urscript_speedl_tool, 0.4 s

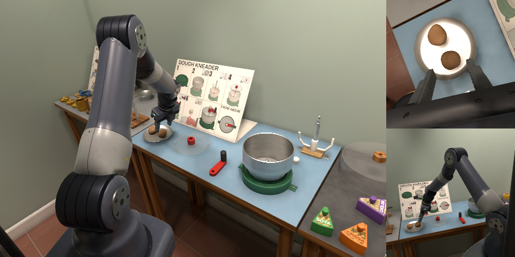R -188 542 920, -28 90 32, 74 0 67, 55. Base. Camera 1390, -6 53 85, 99 11 0

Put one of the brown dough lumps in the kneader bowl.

speedl(in_tool([-0.007, 0.004, 0.103, 0.00, 0.00, 0.00]), a=5)
rq_move(127)
set_base([0.000, 0.000, 0.000])
